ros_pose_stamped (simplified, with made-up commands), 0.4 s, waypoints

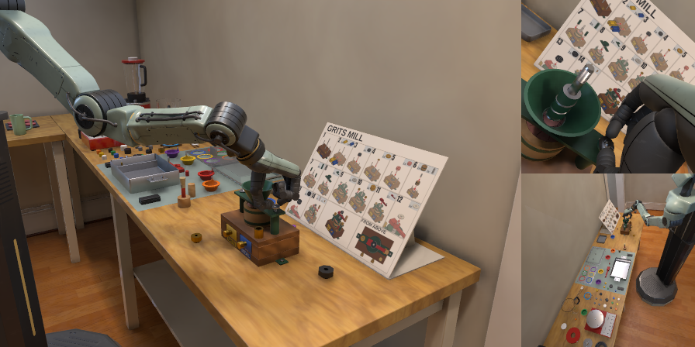R 51 -732 912, 3 -5 -100, 73 -68 6, 7, tips 22 37 129, 24 72 131, 8 52 82, -13 50 73. Base. Camera -873 -936 1327, 91 24 -33, 25 -97 0
pose: {position: {x: 0.0512, y: -0.7320, z: 0.9119}, orientation: {x: 0.917, y: 0.397, z: 0.005, w: 0.029}}
gripper: {position: 0.0066}
thumb: {thumb_x: 0.0223, thumb_y: 0.0367, thumb_z: 0.1287}
index: {index_x: 0.0243, index_y: 0.0723, index_z: 0.1312}
middle: {middle_x: 0.0082, middle_y: 0.0524, middle_z: 0.0816}
ring: {ring_x: -0.0133, ring_y: 0.0501, ring_z: 0.0727}
base: {forward: 0.0000, left: 0.0000, turn_left: 0.000}

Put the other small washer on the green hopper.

pose: {position: {x: 0.0523, y: -0.7321, z: 0.9064}, orientation: {x: 0.916, y: 0.399, z: 0.007, w: 0.029}}
gripper: {position: 0.0033}
thumb: {thumb_x: 0.0229, thumb_y: 0.0388, thumb_z: 0.1281}
index: {index_x: 0.0248, index_y: 0.0696, index_z: 0.1301}
middle: {middle_x: 0.0082, middle_y: 0.0525, middle_z: 0.0809}
ring: {ring_x: -0.0133, ring_y: 0.0501, ring_z: 0.0729}
